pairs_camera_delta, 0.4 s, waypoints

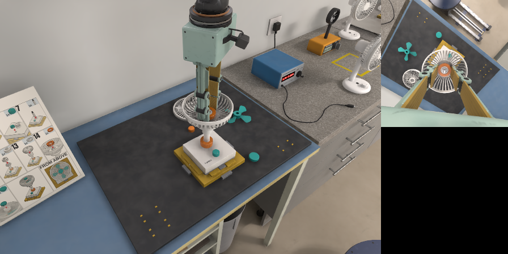R 48 -55 738, 2 72 69, -45 62 -64, 44. Camera 689, -2 -72 -69

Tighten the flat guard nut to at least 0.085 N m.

position x=+0 y=+0 z=+0 rotation rx=+0.7 ry=+27.9 rz=+26.7 grip=-3
